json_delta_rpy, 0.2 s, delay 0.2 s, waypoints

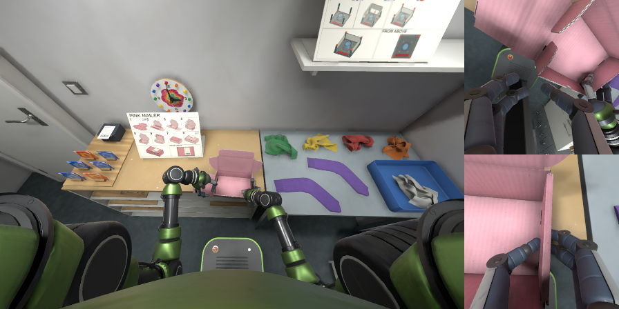R 429 -103 822, 55 -4 -84, 6 -99 9, 4, tips 0 -8 141, 12 15 147, -12 11 144. L 388 115 911, -8 -32 -94, 41 -87 26, 25, tips 0 7 143, 12 -44 146, -12 -26 146. Base. Camera 101 2 1687, 55 1 -83, 1 -100 0

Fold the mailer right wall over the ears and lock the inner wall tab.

{"right": {"position": {"x": -0.3, "y": -0.4, "z": -2.2}, "rotation": {"roll": -0.3, "pitch": 0.1, "yaw": 1.6}, "grip": 0.00, "thumb": {"thumb_x": 0.0, "thumb_y": 13.4, "thumb_z": -7.0}, "index": {"index_x": 0.0, "index_y": -6.5, "index_z": -1.6}, "middle": {"middle_x": 0.0, "middle_y": -15.6, "middle_z": -6.8}}, "left": {"position": {"x": 23.5, "y": -46.6, "z": 15.7}, "rotation": {"roll": 12.8, "pitch": -3.3, "yaw": -13.8}, "grip": 0.09, "thumb": {"thumb_x": 0.0, "thumb_y": 3.8, "thumb_z": 1.7}, "index": {"index_x": 0.0, "index_y": 20.2, "index_z": 0.3}, "middle": {"middle_x": 0.0, "middle_y": 15.3, "middle_z": 0.1}}, "base": {"forward": 0.2, "left": -0.7, "turn_left": 0.0}}
